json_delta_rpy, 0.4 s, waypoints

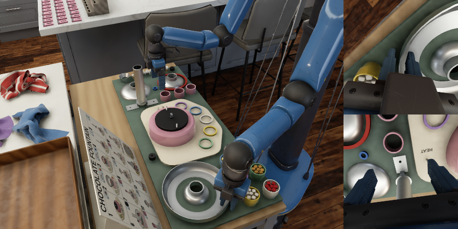R 541 -220 133, 0 0 -100, 0 100 0, 94. L 524 401 45, 1 -1 -100, 64 -77 1, 22. Base. Camera 845 814 835, -25 -72 -64, -93 36 -3

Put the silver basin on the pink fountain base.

{"right": {"position": {"x": -0.1, "y": -0.1, "z": 0.4}}, "left": {"position": {"x": 0.3, "y": 0.1, "z": -1.4}, "rotation": {"roll": 0.1, "pitch": 0.3, "yaw": 0.0}, "grip": 0.00}, "base": {"forward": 0.1, "left": -0.1, "turn_left": 0.0}}
